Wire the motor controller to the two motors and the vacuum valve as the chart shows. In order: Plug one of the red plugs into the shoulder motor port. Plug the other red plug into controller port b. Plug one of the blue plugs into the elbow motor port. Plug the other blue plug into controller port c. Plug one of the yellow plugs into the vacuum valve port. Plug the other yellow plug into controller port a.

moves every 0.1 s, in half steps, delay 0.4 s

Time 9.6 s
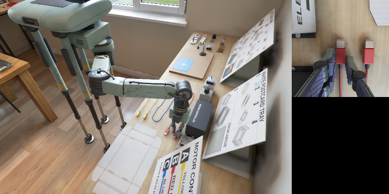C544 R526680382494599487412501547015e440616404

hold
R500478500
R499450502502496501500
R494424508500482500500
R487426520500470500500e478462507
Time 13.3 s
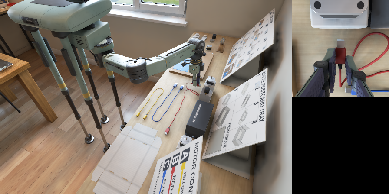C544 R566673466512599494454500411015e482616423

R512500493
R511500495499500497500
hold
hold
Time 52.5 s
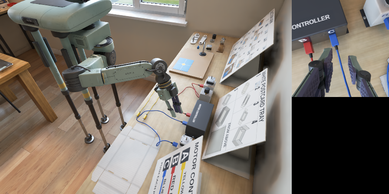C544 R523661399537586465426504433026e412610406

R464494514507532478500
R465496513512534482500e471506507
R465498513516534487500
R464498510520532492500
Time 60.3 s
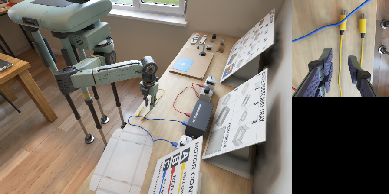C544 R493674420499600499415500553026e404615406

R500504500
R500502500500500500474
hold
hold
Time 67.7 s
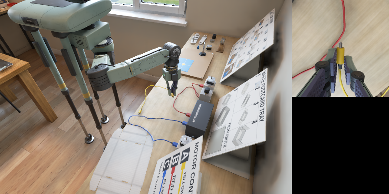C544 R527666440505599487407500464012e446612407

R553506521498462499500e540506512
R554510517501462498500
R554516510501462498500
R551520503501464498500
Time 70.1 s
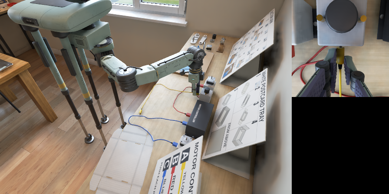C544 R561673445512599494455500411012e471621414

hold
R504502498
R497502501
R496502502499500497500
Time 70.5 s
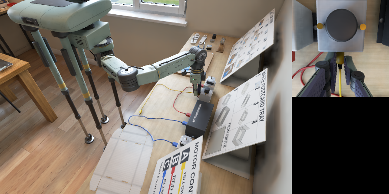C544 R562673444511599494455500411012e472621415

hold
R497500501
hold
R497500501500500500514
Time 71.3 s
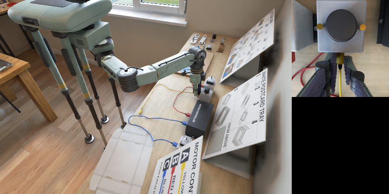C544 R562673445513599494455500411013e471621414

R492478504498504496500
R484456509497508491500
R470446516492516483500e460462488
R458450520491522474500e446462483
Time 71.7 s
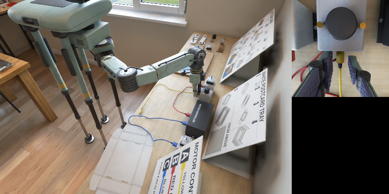C544 R562673445513599494455500411026e471621414

R446466519492524473500e432468479
R437482511493524471500
R432490497496526471500
R429494488497526469500
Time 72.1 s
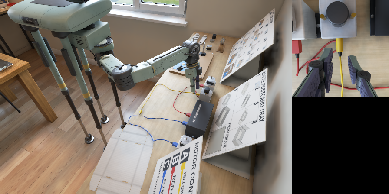C544 R556664448524596487446502416026e463615412

R430494482500528471500
R431496477501528474500
R435496475505530475500e414512488
R435496475508530477500e412514491
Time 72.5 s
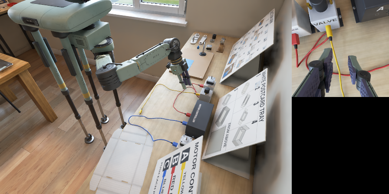C544 R542660448541588477433512427026e446613406

R435496475511532481500
R434496472513534487500
R437498472518534495500
R439500473522534500500
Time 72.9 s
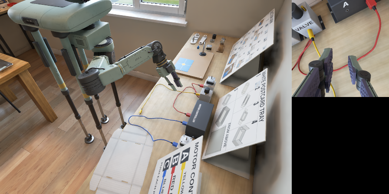C544 R528659443552580470423528442026e428615403

R441504472523532506500e447506507
R440506471523530513500e453500509
R440506471522530517500
R441508472521530519500
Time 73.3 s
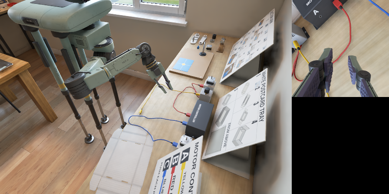C544 R515659437549581467414539466026e413620403

R443510474520528521500
R442512471519528522500
R442514471518528524500
R442514471517528526500
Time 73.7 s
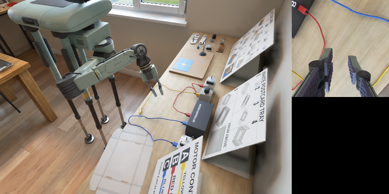C544 R502660432534590472406533492026e404621405

R443512474515526527500e480480508
R446510476514522526500e481462514
R456510480510518521500e479454517
R468508483505514513500e485466514
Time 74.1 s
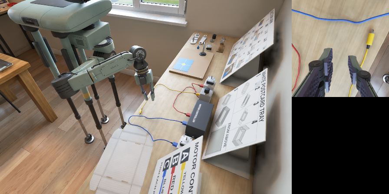C544 R490663426514597479403517515026e399621407

R484504492503508507500
hold
R500500500
hold
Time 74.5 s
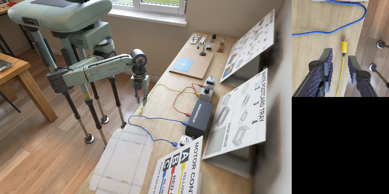C544 R481665421497599486404501529026e395613410

R500504500
R501530503
R502556504
R502564504
R502554501
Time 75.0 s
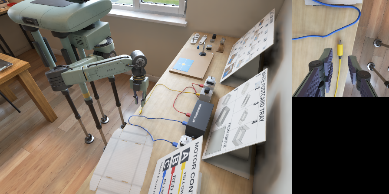C544 R480665421496599487405500530026e395613410

R502540501
R500528500
R500514500e497500501
hold
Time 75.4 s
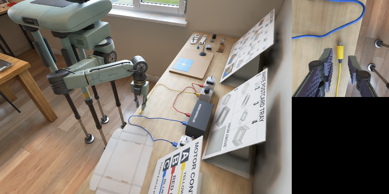C544 R480676421496599487405500530026e395619408

hold
R500502500500500500474
hold
hold
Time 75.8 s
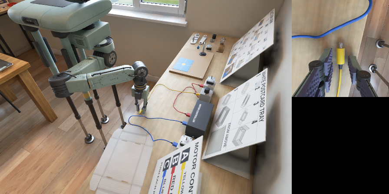C544 R481680421496599487405500530026e395620408

hold
hold
hold
hold
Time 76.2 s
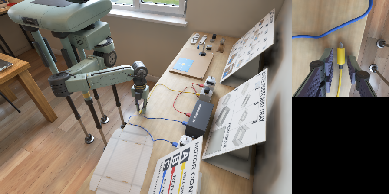C544 R481680421497599487405501530018e395620408

hold
hold
hold
R500476500499494502500
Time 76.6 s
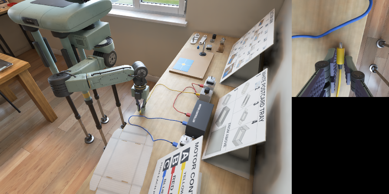C544 R481680422496599487405501530012e395620408

R503452499499484502500
R513438502500474500500
R527442503500466500500
R545454504502460501500
R560468504502458501500
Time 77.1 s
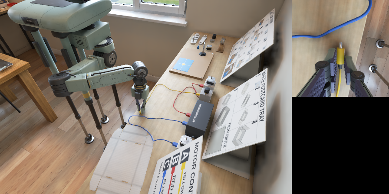C544 R481677421496599486404500527012e395618408

R566486506500460500500e561494485
R570496506498460499500e562496486
R570500506498460499500
R569502505501460498500
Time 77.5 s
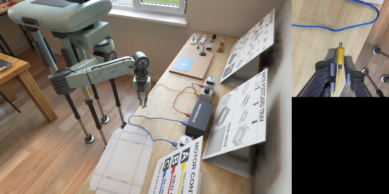C544 R487666422499599486400500502012e403616406

R570504506501460498500
R569504505498460499500
R570504506498460499500e560504497
R572504505499460497500
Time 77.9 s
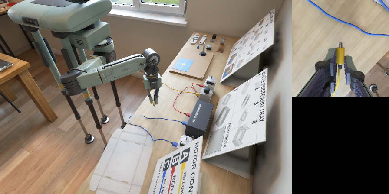C544 R502665423503599487404499473012e416616404

R570504504501460498500
R570506504500460500500
R570510499498460499500
R568514495499462497500e550512505
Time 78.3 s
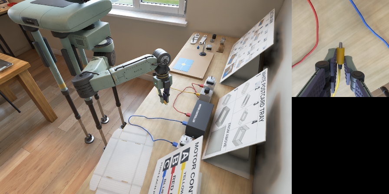C544 R517666425507599488415499447012e429618403

R562520491501462498500
R555524486499464497500
R543524486498472499500
R529520489498482499500
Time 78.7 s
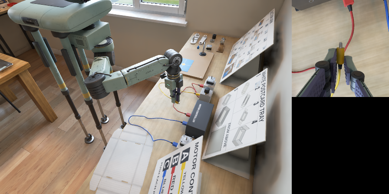C544 R531668425510599491434500425012e441621404

R514512493
hold
hold
hold
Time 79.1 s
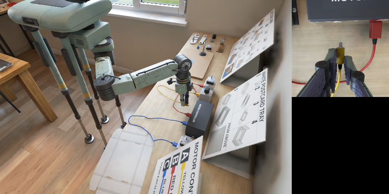C544 R542672423512599494453500412012e448625404

hold
hold
R508500496
R517500492500498500500
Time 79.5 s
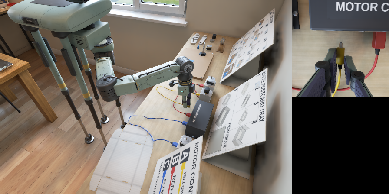C544 R543673422512599493455500411012e448625404

R518500491
R516500491
R512500493
R513500495
R512500493e509492504
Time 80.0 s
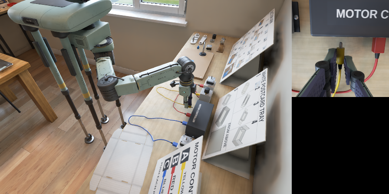C544 R545673421512599494455500410012e451625405

R514500493
R516500491
R517500490
R516500491
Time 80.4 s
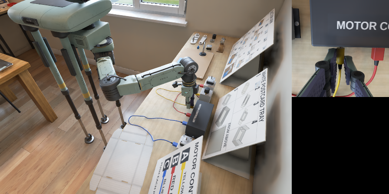C544 R547673420512599494455500410012e453625406

hold
R504500498
R497500501
R496500502
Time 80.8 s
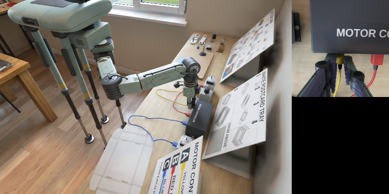C544 R549673419511599494456500410012e454625406

R496500502
hold
hold
R497500501502500501514
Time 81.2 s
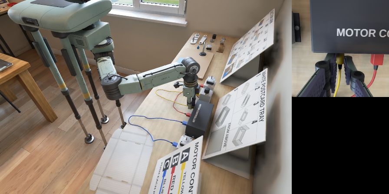C544 R549673419513599493455500410012e453625406

hold
hold
hold
hold
hold
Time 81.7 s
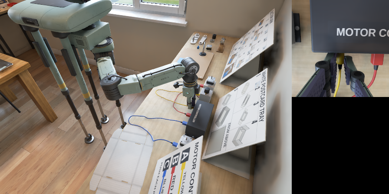C544 R549673419513599494455500410014e453625406

R495486504498500499500
R488462507497500498500
R467444514491500496500
R440442525486502493500e444456494
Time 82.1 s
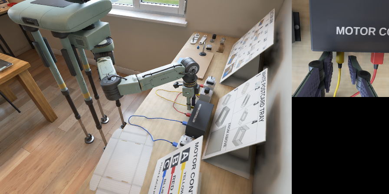C544 R548673419512599494455500411026e453625406

R416452518482502490500e417460490
R400468498481502492500e397476488
R390480477481502492500e380488492
R391484465481500492500e376496498
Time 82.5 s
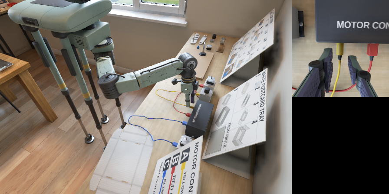C544 R544665421515598489455497411026e446619405

R391482461480500491500e370500507
R393484459480502491500e371504516
R391486458483502493500e370510525
R392486456488502497500e374516533
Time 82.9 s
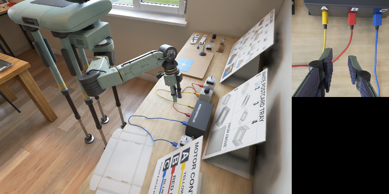C544 R523659420522594475453488412026e423616403

R392490456494502501500e382524539
R392498453507502507500e396528543
R393506452515502513500
R394514453520502513500
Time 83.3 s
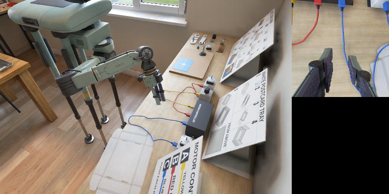C544 R501655412528589463452479415026e396618408

R396522454520500513500
R394528453520500513500
R396530454520500513500e448524542
R397532457520500513500e455510542
